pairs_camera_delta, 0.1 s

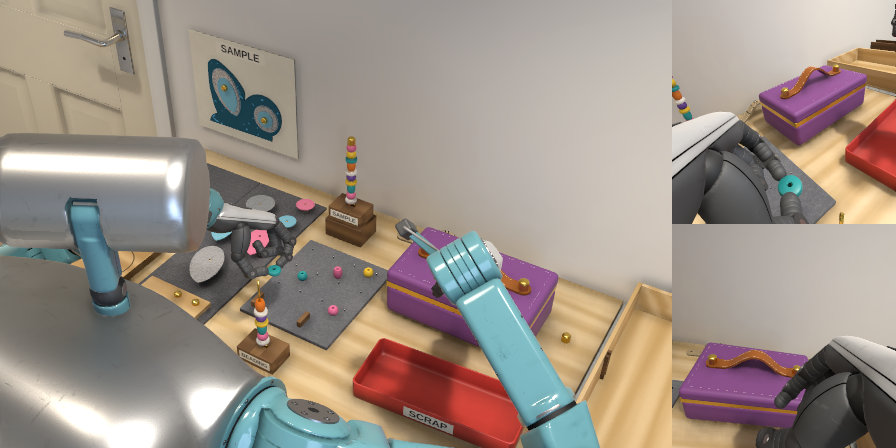R 161 85 1206, -31 45 84, 78 -39 49, 13, tips 15 27 124, 16 67 126, 6 44 74. L -98 78 1348, 35 92 20, -76 40 -51, 7, tips 18 -31 106, 18 -62 108, 7 -44 67. Base. Camera 1026, 0 -79 -61

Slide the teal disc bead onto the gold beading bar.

R: position x=+0 y=+0 z=+0 grip=+1 thumb thumb_x=+0 thumb_y=+0 thumb_z=+0 index index_x=+0 index_y=+0 index_z=+0 middle middle_x=+0 middle_y=+0 middle_z=+0 | L: position x=-25 y=-6 z=-28 rotation rx=+0.0 ry=+0.8 rz=+0.6 grip=-7 thumb thumb_x=+0 thumb_y=-3 thumb_z=-1 index index_x=+1 index_y=+5 index_z=-2 middle middle_x=+0 middle_y=-1 middle_z=-1 | base forward=+0 left=+0 turn_left=+0.0
